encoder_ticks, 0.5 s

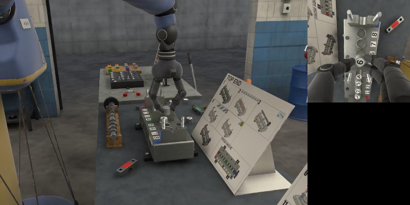R joints 110 51 -121 109 -72 6 -38, 717 -362 172, 0 0 -100, -100 -5 0, 20, tips 0 -21 176, 15 22 178, -15 21 177. Torso joints 744. Base. Camera 560 -1336 513, 10 94 -31, 99 -11 -2
3301,2633,672,3290,1231,2121,1621,20,0,-21,176,15,22,178,-15,21,177,744,0,0,2048

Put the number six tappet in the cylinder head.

3278,2637,669,3288,1246,2102,1617,5,0,-15,174,15,16,176,-15,17,176,744,0,0,2048
